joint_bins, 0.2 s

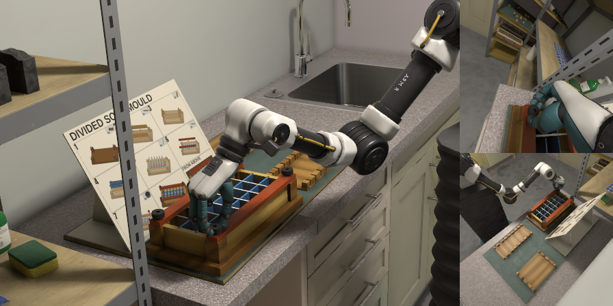R joints 30 19 91 14 -83 7, 572 -360 111, 0 0 -100, 99 -14 0, 20, tips 15 29 125, 24 64 125, 6 63 126, -10 41 61, -21 40 55. Torso joints 451. Base. Camera 1407 627 815, -62 -68 -39, -73 69 -6

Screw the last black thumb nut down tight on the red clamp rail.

136 105 113 58 117 195 13 128 128 128 128 128 128 128 128 128 128 128 128 128 128 128 128 128 128 128
